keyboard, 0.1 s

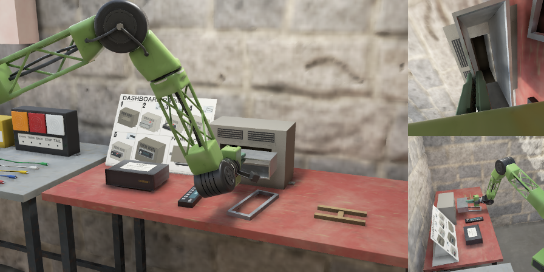R 122 413 1350, 40 1 92, 0 100 -1, 4. Base. Camera 550, 0 25 97, 100 1 0

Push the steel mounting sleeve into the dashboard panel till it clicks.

> a6 r1 w7 x4
